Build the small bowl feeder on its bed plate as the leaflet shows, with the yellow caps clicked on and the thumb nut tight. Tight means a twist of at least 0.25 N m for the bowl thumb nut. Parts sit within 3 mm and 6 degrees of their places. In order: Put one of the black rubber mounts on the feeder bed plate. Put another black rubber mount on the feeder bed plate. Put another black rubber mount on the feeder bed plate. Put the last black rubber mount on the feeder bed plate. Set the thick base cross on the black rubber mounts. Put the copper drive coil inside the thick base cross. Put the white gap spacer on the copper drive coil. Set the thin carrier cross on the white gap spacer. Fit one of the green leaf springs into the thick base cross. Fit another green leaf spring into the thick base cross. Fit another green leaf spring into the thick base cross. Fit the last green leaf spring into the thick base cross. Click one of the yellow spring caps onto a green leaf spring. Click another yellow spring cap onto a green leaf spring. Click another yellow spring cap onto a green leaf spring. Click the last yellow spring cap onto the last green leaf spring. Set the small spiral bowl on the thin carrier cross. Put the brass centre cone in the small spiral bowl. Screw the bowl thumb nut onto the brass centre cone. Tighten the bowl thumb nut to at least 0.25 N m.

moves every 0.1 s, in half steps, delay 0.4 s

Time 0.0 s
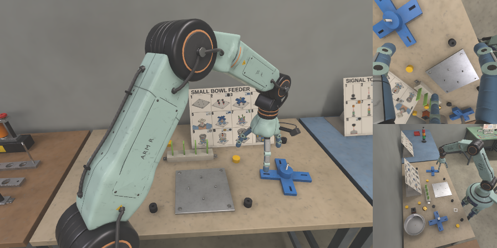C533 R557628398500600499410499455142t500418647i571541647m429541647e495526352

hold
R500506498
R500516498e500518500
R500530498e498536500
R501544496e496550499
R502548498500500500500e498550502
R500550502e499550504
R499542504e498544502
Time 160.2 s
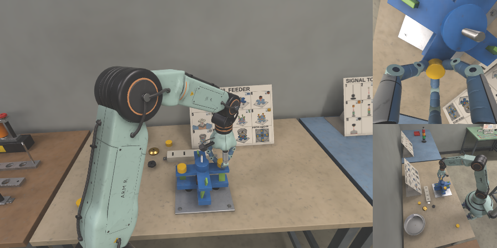C533 R525645405500600501492499600027t500479645i520512646m481511646e469544348

R500500500t500513494i483489491m518490490
R500502498t500501500i499500500m501500500
R500502498t500498500i502501500m498501500
R500498500t500496500i503502500m497502500
R500478500t500490500i508504500m493505500
R495458505t500490500i508504500m492505500
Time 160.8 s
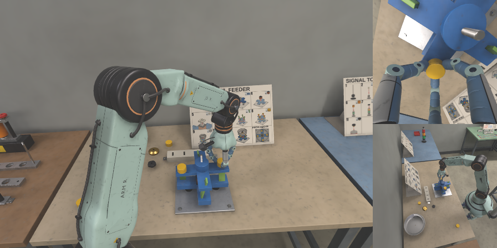C533 R525644405501600501492499600027t500479646i520512646m481511646e469544348

R475454528i505502500m494503500
R454464557
R438480577500500502500
R433494584
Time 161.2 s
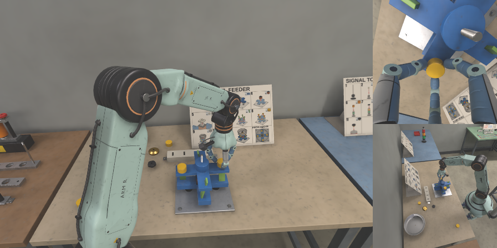C533 R525643405501600501492499600038t500474646i524515646m477514646e468544348

R433500584
R431500586
R431500586
R431500586
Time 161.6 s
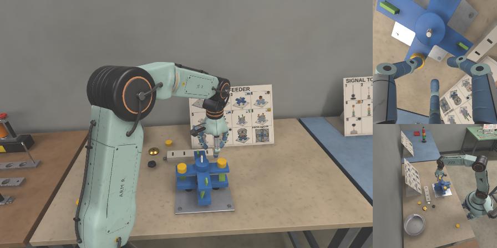C533 R516635415501600501492499600050t500467646i529517646m471517646e466544349

R430502588500500502500
R431502586
R433500584
R433500584
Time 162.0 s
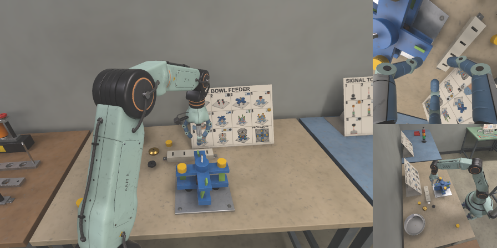C533 R502635434501600500492500600050t500467646i529517646m471517646e464549358

R433504586
R435512584
R438528577
R446548566
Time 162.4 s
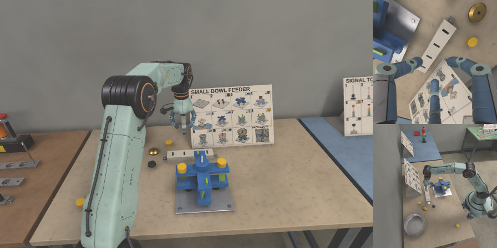C533 R487635452500600499492501600050t500467646i529517646m471517646e463557370

R461568548
R479582531
R489586514
R495584505
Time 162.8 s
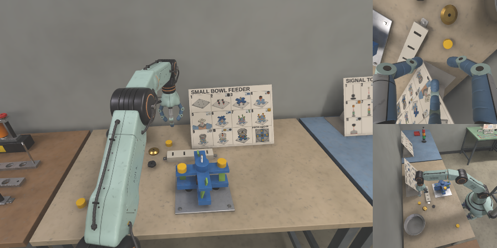C533 R473637470500600500492501600050t500467646i529517646m471517646e459572385

R500568502
R502548500
R500526500500500500500
hold
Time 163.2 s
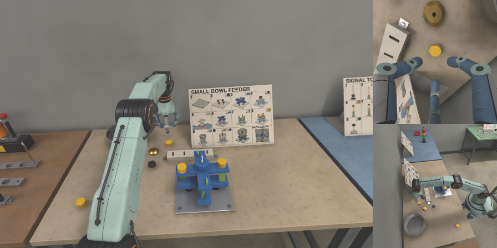C533 R467654478500600500492500600050t500467646i529517646m471517646e457583392

R500500500
hold
R502502500
R500520500
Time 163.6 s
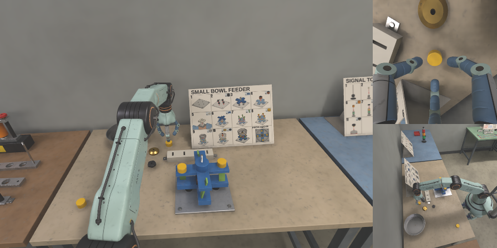C533 R467665478500600500492500600050t500467646i529517646m471517646e457586393

R500540498
R498546498
R500540500
R500524500
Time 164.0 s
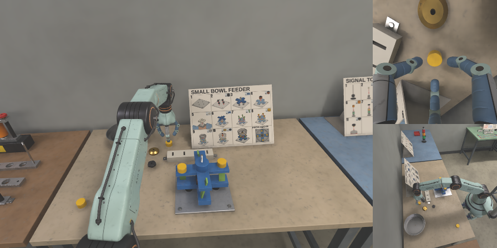C533 R467666478500600500492500600050t500467646i529517646m471517646e457586393

hold
hold
hold
hold
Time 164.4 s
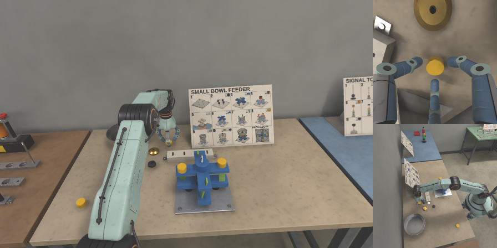C533 R467674478500600500492500600050t500467646i529517646m471517646e458588395

Rt500504500i496498500m504498500
hold
Ri496498500m504498500
Rt500503500i496497500m504498500
Rt500503500i496497500m504498500
Rt500503501i496497500m504498500
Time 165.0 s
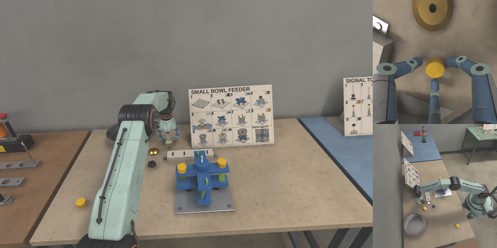C533 R467675478500600500492500600049t500467646i528516646m472516646e458588395

Rt500503501i496498500m504498500
Rt500504500i496498500m504498500
Rt500505500i496498500m504497500
Rt500505498i495497498m505497498
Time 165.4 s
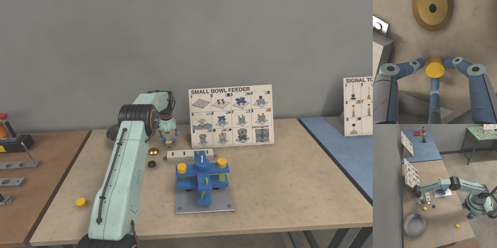C533 R467675478500600500492500600038t500472646i523513646m477514646e458588395

Rt500515493i482489490m518489490
Rt500524487i471483480m529483480
Rt500526486i468481477m532481477
Rm531482478
R500488500
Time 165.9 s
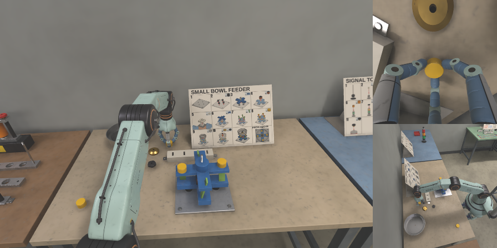C533 R467675478500600500492500600030t500476647i520511647m480512647e458588395

R500464500
R500434500
R500410498
R500392498
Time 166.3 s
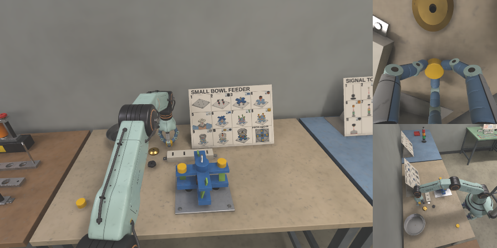C533 R467675478500600500492500600027t500478646i518510646m482511645e458588395

R500388498
R503388496
R506390491
R513396472
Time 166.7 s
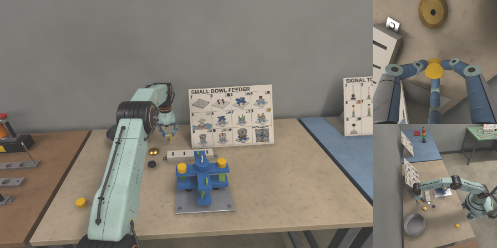C533 R467662478500600500492500600027t500478646i518510646m482511645e457584392

R524414445
R533438423
R542466410
R545486402
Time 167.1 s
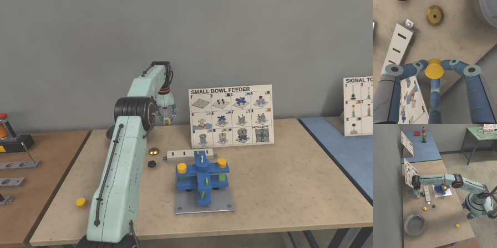C533 R468638477500600500492500600027t500478646i518510646m482511645e458580390

R546494396
R546498396
R548500397
R548500397
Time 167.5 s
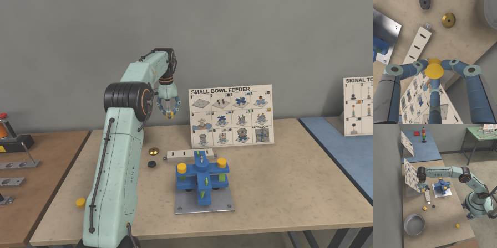C533 R474624461500600500492500600027t500478646i518510646m482511645e459561376

R546500398
R546500398
R548500399
R548500399i468483477m530481478
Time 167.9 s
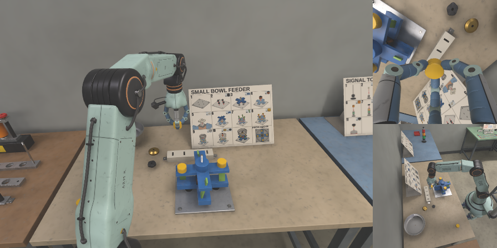C533 R484623439500600501492499600027t500478646i518510646m482511645e458547356

R548500397
R548502399
R547506401496500499500
R541524412
